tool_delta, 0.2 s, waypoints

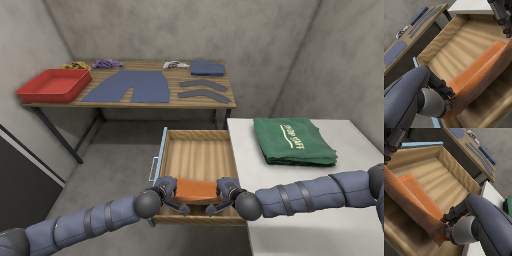R 117 664 279, -1 100 5, -22 -5 97, 0, tips 15 40 124, 24 54 127, 4 53 125, -13 47 122, -27 49 109. L -80 664 283, 1 100 5, -26 5 -96, 1, tips 15 -36 125, 22 -51 126, 3 -53 126, -13 -47 122, -28 -49 109. Base. Head 0 45. Camera 1494, 0 71 71, 100 0 0

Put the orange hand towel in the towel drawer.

R497505514496500500500t504530485i495479490m500492496r500500500l500501500 L500495514503500500499t504467485i497519491m502510495r500500500l500500500 B501500499 E499501
